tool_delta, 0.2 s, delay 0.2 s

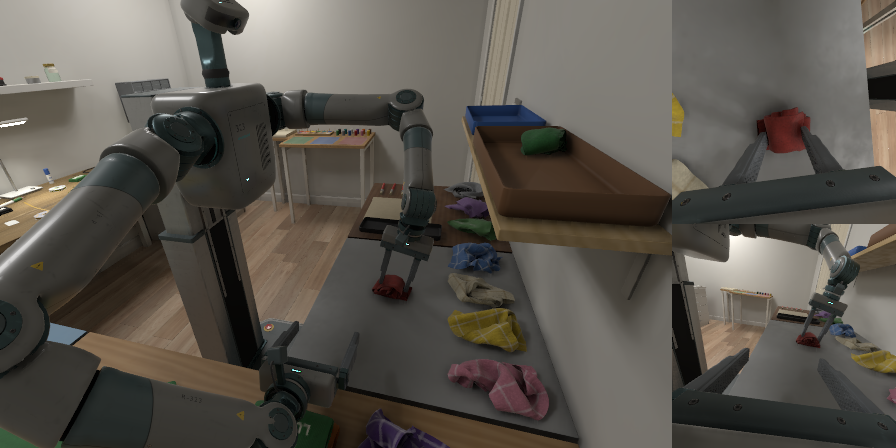R -53 523 500, 27 24 93, 96 1 -28, 125. L 137 583 742, -19 98 7, -92 -20 34, 62. Camera 1377, -2 46 89, 100 5 0

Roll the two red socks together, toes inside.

R500500500 L500500506515500500500
